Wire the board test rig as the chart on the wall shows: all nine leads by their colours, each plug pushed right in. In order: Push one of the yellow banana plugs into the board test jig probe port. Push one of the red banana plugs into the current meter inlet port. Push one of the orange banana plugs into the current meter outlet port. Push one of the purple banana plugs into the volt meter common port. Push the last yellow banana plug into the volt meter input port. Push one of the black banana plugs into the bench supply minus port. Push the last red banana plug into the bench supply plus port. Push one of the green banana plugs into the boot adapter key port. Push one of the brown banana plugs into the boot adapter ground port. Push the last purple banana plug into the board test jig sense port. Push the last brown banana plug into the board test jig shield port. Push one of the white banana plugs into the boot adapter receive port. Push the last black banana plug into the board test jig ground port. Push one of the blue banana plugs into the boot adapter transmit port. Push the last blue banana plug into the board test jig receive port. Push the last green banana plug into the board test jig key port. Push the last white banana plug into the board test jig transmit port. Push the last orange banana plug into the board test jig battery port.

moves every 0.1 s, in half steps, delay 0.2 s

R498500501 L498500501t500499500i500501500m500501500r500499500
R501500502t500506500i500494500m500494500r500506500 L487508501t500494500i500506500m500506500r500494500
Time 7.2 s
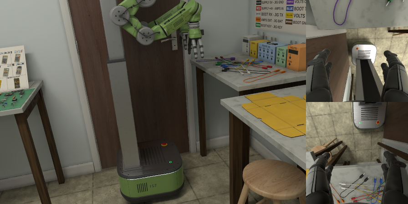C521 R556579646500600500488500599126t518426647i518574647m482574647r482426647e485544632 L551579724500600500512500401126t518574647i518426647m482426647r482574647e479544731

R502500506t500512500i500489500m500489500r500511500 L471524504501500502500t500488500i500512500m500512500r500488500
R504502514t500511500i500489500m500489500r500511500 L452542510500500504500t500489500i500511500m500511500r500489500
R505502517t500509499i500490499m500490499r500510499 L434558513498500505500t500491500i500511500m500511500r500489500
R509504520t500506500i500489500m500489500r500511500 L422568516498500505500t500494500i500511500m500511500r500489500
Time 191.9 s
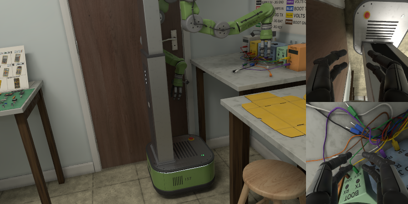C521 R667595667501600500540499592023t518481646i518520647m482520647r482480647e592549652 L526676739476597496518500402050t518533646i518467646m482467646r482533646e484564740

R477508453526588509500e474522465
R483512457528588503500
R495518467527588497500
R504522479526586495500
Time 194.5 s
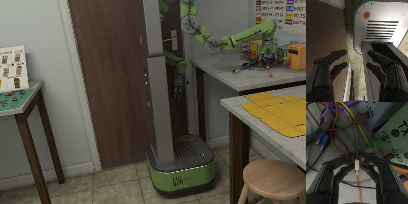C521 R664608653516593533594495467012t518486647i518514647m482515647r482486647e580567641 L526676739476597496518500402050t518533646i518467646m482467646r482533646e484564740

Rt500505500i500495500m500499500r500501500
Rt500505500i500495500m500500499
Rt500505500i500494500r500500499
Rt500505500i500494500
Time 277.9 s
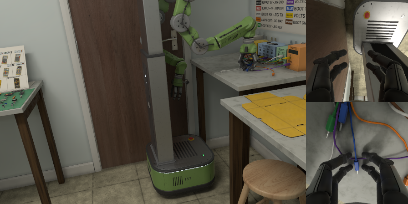C521 R635610651500600500583500444021t518482646i518519646m482518647r482481647e561568645 L526676739476597496518500402050t518533646i518467646m482467646r482533646e485564740

Rt500504500i500495500m500496500r500505500
R496504495t500504500i500495500m500495500r500505500
Rt500504500i500495500m500501500r500499500
Rt500504500i500495500m500501500r500499500
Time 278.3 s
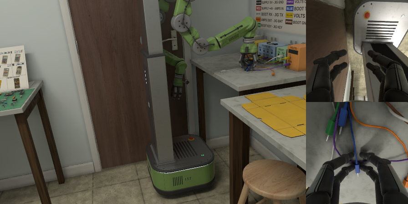C521 R635610651500600500583500444010t519487646i518513647m482513647r482487647e562568645 L526676739476597496518500402050t518533646i518467646m482467646r482533646e485564740

R497506499t500504500i500495500
Rt500504500i500495500
Rt500505500i500495500
Rt500505500i500494500
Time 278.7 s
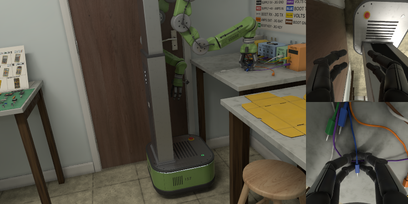C521 R635610651500600500583500444001t519491646i518508647m482514647r482487647e562568645 L526676739476597496518500402050t518533646i518467646m482467646r482533646e485564740

Rt500506499i500493499
R497508499t500507497i500490496m500492497r500508497
Rt500519489i500474485m500475488r500525488
Rt500529481i500461472m500463477r500537477
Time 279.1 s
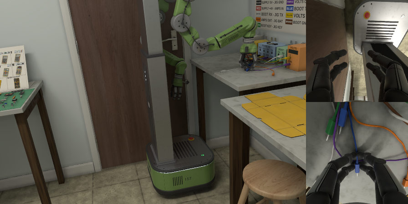C521 R635610651501600500583499444000t519493648i518507648m482514647r482487647e561568645 L526676739476597496518500402050t518533646i518467646m482467646r482533646e485564740

Rt500530480i500458468m500460473r500540473
Ri500460470
R496502500
R498488501500496500500
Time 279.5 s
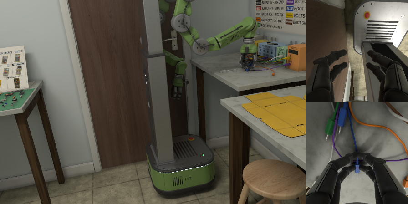C521 R635610651500600500583500444000t519496646i518505646m482511646r482490646e561568645 L526676739476597496518500402050t518533646i518467646m482467646r482533646e485564740

R498470501500488500500
R499458498498460501500i500460469
R500456500498430501500
R510454502500414500500e509448500 Le500502500
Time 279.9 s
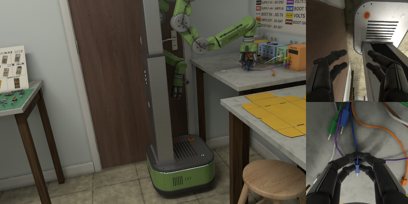C521 R635608651501600500584500446000t519496646i518505647m482511646r482490646e562567645 L526676739476597496518500402050t518533646i518467646m482467646r482533646e485564740

R519452505501412502500e518440501 Le500504500
R530456504501412502500e532448504 Le498502501
R542464506500412500500e541460504 Le498500501
R550474509500412500500e547466503
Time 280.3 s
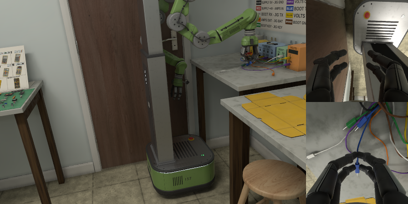C521 R637598652500600500600500501000t519496646i518505647m482511646r482490646e564558645 L526676739476597496518500402050t518533646i518467646m482467646r482533646e485564740

R552478510500412500500e548466505 Le504498498
R554482509500412500500e546468506 Le502502499
R553484507501412497500e546472506
R552486510501412497500m500461474e546472506 Le500500500
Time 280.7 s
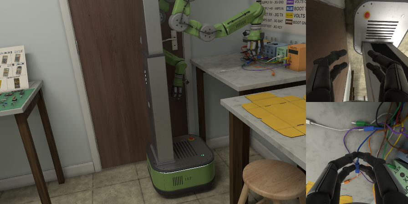C521 R646592653499600500584501555000t519496646i518505647m482511646r482490646e574549646 L526676739476597496518500402050t518533646i518467646m482467646r482533646e485563740

R552492510499412498500
R547500508500412500500
R543504508502416499500
R537510506501442497500
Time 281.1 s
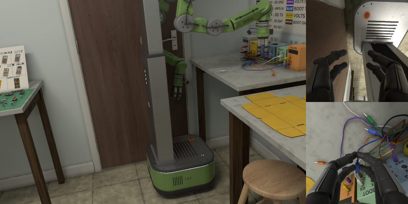C521 R658590656499600499526501596000t519496646i518505647m482511646r482490646e584543648 L526676739476597496518500402050t518533646i518467646m482467646r482533646e485564740

R530514504501470497500
R517510504
R504504500499498498500
hold
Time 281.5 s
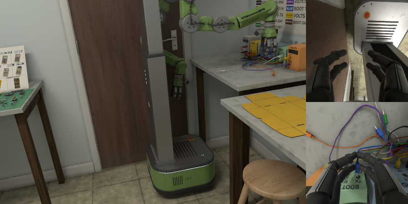C521 R666591657499600500484500599000t519496646i518505647m482511646r482490646e592540649 L526676739476597496518500402050t518533646i518467646m482467646r482533646e485564740

hold
hold
hold
R502506499502496499500
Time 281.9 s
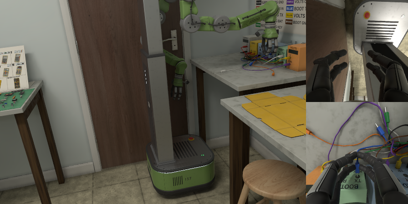C521 R668592657500600500482500598000t519496646i518505647m482511646r482490646e592541649 L526676739476597496518500402050t518533646i518467646m482467646r482533646e485564740

R504512498502494499500
R506510499
R511504500500498500500
R512504502
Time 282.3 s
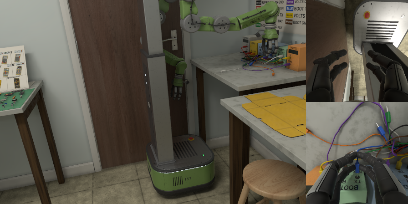C521 R668594657500600500480500598000t519496646i518505647m482511646r482490646e592542649 L526676739476597496518500402050t518533646i518467646m482467646r482533646e485564740

R512504502
R512500502
R510496502
hold
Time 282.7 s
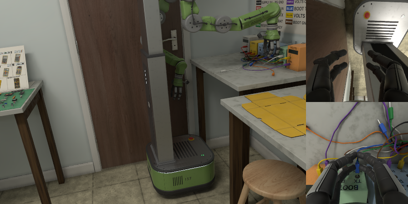C521 R671595657500600500479500598000t519496646i518505647m482511646r482490646e595541649 L526676739476597496518500402050t518533646i518467646m482467646r482533646e485564740

R503498501
hold
hold
hold
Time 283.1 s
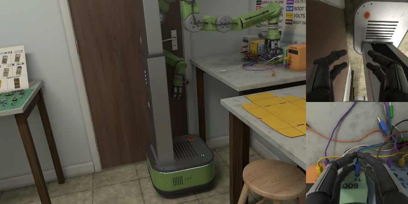C521 R672595658500600500479500598000t519496646i518505647m482511646r482490646e596541649 L526676739476597496518500402050t518533646i518467646m482467646r482533646e485564740

hold
R509498500
R517496504
R524496505
R526498504
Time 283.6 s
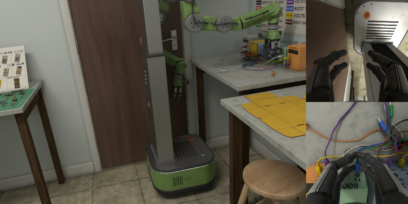C521 R672595658500600500479500598000t519496646i518505647m482511646r482490646e597541649 L526676739476597496518500402050t518533646i518467646m482467646r482533646e485564740

R528496503
R526498504
hold
R520498502
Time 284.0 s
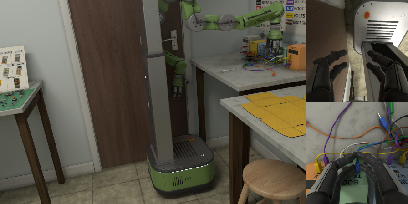C521 R675595658499600500480499598000t519496646i518505647m482511646r482490646e600539650 L526676739476597496518500402050t518533646i518467646m482467646r482533646e485564740

R512498502
R504496498
R502496499
hold
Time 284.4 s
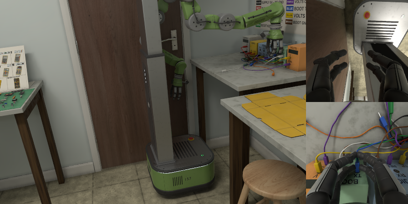C521 R675595658499600500479499598000t519496646i518505647m482511646r482490646e601539650 L526676739476597496518500402050t518533646i518467646m482467646r482533646e485564740

hold
hold
R503498501t499525483i500463473m500464477r500535477
R500494500t499510493i500481488m500480490r500520490
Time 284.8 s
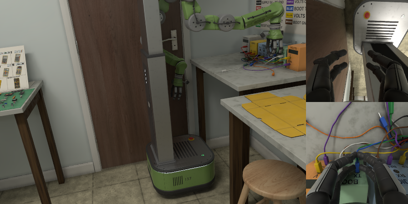C521 R675595658499600500479500598000t519496646i518505647m482511646r482490646e600540650 L526676739476597496518500402050t518533646i518467646m482467646r482533646e485564740

R494476502500502500500t499492499i500504498m500500499r500500499
R483460505500510500500t500486501i500513500m500507501r500492501
R464462511499542498500i500515501m500508500r500492500
R444484516500578500500i500511502m500507501r500492501e455516502
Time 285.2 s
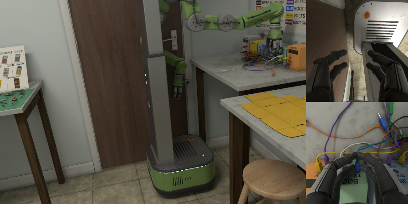C521 R675594658499600500480500598000t518493645i518505645m482512646r482488646e599539650 L526676739476597496518500402050t518533646i518467646m482467646r482533646e485564740

R438498518501596502500i500504500r500497500
R438504518501598502500
R437510521501598502500
R437510521499600503500
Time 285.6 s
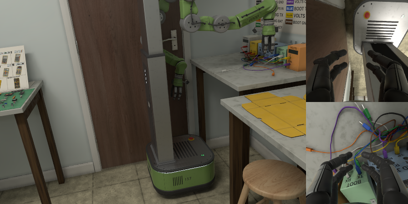C521 R666588661501600500526499596021t519482647i518519647m482518646r482481646e591542650 L526676739476597496518500402050t518533646i518467646m482467646r482533646e485563740

R437512521499600503500
R440516522501600502500
R445526519501598502500
R454536514501598502500
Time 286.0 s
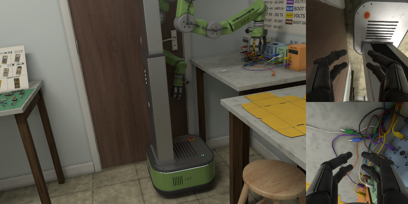C521 R654590665501600500578500562021t519482647i518519646m482519646r482481646e580549651 L526676739476597496518500402050t518533646i518467646m482467646r482533646e485563740

R471544508501598502500e475540498
R488548503501596502500e488536498 Le496504502
R496544502501578502500
R500534500500556500500
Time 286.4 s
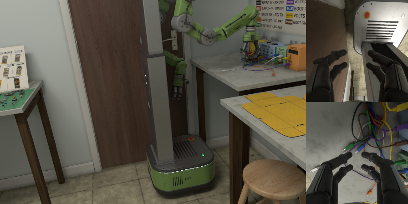C521 R644597669500600500599500486021t519482647i518519646m482519646r482481646e573558650 L526676739476597496518500402050t518533646i518467646m482467646r482533646e485564740

R499520498500530500500
hold
hold
R498500501
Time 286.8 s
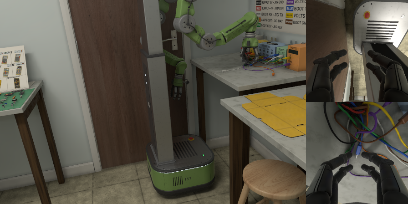C521 R643605669500600500585500447021t519482647i518519646m482519646r482481646e572564650 L526676739476597496518500402050t518533646i518467646m482467646r482533646e484564740

hold
R499502498
R496510486500504500500
R494522476500508500500
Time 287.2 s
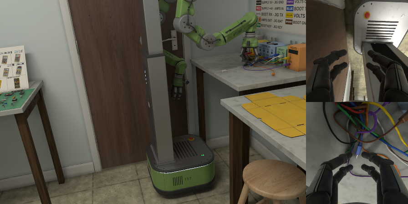C521 R643605669500600500584500446021t519482647i518519646m482519646r482481646e572564650 L526676739476597496518500402050t518533646i518467646m482467646r482533646e484564740

R494526481499506498500
R497520493
R500512504
R503504512
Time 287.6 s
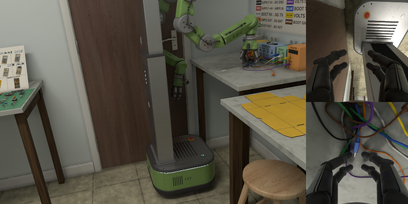C521 R643608666500600500582500443021t519482647i518519646m482519646r482481646e570566649 L526676739476597496518500402050t518533646i518467646m482467646r482533646e484564740

R506502515i500500501
R508502514
R504500509
R502500504t500499500
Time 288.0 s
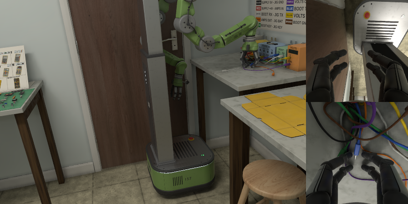C521 R643610668501600500582500442021t518482647i518519646m482519646r482482646e571566649 L526676739476597496518500402050t518533646i518467646m482467646r482533646e484564740

hold
hold
hold
hold
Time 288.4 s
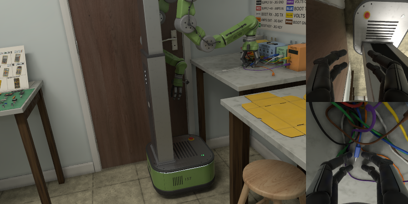C521 R644610669501600500582500442021t518482647i518518647m482519646r482482646e572566650 L526676739476597496518500402050t518533646i518467646m482467646r482533646e484564740

Ri500499500
R502502504t500505500i500495500m500496500r500504500
R504502505
R504502505t500505500i500495500m500496500r500504500
